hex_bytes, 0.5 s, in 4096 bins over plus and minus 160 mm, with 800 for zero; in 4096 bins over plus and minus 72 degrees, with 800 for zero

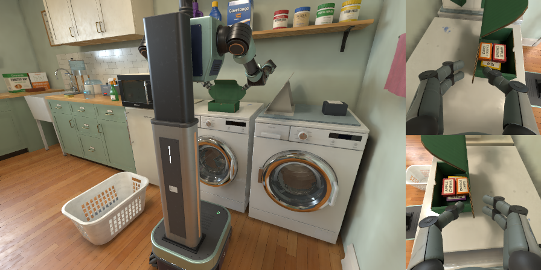R 316 175 1480, -63 66 40, 48 -7 87, 33, tips 0 -25 145, 12 25 147, -12 24 146. L 54 175 1599, 73 66 -18, -30 7 -95, 33, tips 0 26 145, 12 -24 146, -12 -24 146. Base. Camera 1195, -1 35 94, 100 3 0

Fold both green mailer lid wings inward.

7FD80483F800800800CCC8008298018007C88008007C9800806801842800800800C9D8007DD80180082F80180081C802800800800
